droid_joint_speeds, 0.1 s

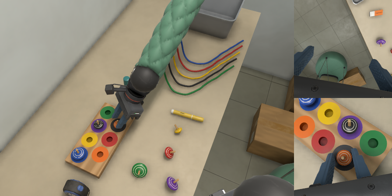R joints -50 130 20 101 80 -27 53, 854 -495 55, 50 0 -86, 0 -100 0, 34. L joints 100 25 -85 94 100 -99 70, 780 -19 303, 0 0 -100, 0 -100 0, 110. Torso joints 594. Camera 941 -3 849, -22 -55 -81, -92 38 -1

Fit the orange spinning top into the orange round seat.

[0.00, 0.00, 0.00, 0.00, 0.00, 0.00, 0.00, 0.69, 0.00, 0.00, 0.00, 0.00, 0.00, 0.00, 0.00, 0.00, 0.000]
